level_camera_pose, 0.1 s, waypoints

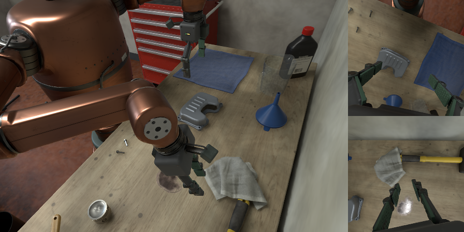R 10 510 253, 29 96 1, -19 7 -98, 40. L 34 457 703, 0 100 0, 44 0 90, 138. Camera 1533, -7 72 69, 99 10 0
R503627313529596501481507402040 L509614426500600500544500590138

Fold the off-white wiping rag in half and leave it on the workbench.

R511642314532595501483507402040
